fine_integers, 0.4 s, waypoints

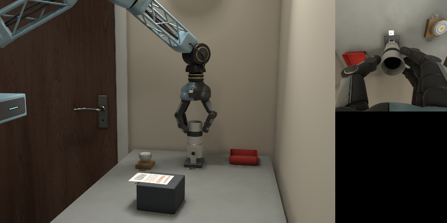R 765 414 991, 0 0 -100, -99 16 0, 61, tips 0 -40 176, 30 31 177, 0 45 179, -30 34 177. Camera 858 -1001 1272, -14 98 -15, 99 14 0
76538,41442,99130,-20273,23931,1,6142,0,-4003,17567,3035,3077,17655,0,4470,17898,-3034,3394,17720

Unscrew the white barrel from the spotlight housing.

76396,41326,99144,-12779,28648,-4,6915,0,-4549,17567,3034,4277,17755,0,4734,17777,-3034,4257,17781
